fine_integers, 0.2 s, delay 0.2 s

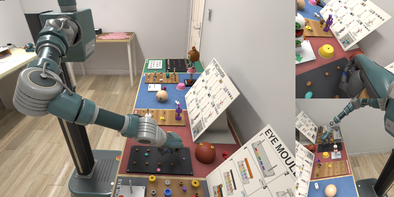R 501 -342 35, 2 7 -100, 83 56 6, 2, tips 18 34 106, 18 58 108, 7 44 66, -10 41 59, -21 41 54. Base. Camera 473 -872 615, -8 85 -52, 100 8 -4
50062,-34229,3515,-14701,-27568,-1171,206,1797,3398,10589,1830,5801,10793,656,4407,6618,-957,4123,5946,-2123,4092,5360,0,0,0

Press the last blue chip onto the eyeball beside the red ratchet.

46343,-31428,1610,-15586,-26995,-1122,0,1822,3615,10485,1853,5611,10668,656,4431,6608,-976,4088,5988,-2085,4089,5351,-1,-5,1
